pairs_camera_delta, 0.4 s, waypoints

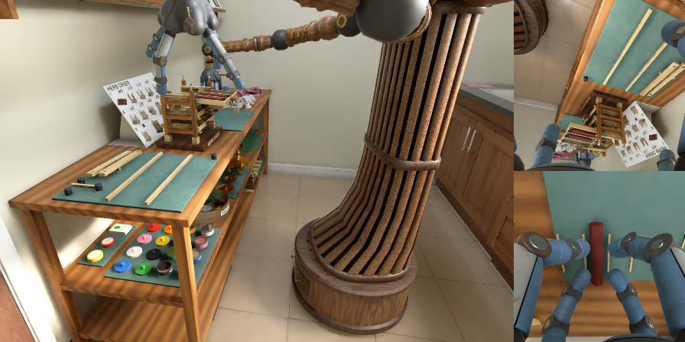R -274 -443 1843, 0 90 43, -82 25 -51, 39, tips 0 -29 178, 29 0 179, 0 29 179, -29 0 179. L -162 -242 753, -7 76 65, -54 52 -66, 180, tips 0 100 179, 146 0 157, 0 -99 179, -146 0 158. Base. Camera 1302, 0 -90 -44

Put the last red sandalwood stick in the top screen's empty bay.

R: position x=-4 y=+14 z=+14 rotation rx=+0.7 ry=-0.2 rz=+0.3 grip=-1 thumb thumb_x=+0 thumb_y=+0 thumb_z=+0 index index_x=+0 index_y=+0 index_z=+0 middle middle_x=+0 middle_y=+0 middle_z=+0 ring ring_x=+0 ring_y=+0 ring_z=+0 | L: position x=+0 y=+0 z=+0 rotation rx=+0.1 ry=+0.0 rz=+0.0 grip=+1 index index_x=+0 index_y=+0 index_z=+0 middle middle_x=+0 middle_y=+0 middle_z=+0 | base forward=+0 left=+0 turn_left=+0.0
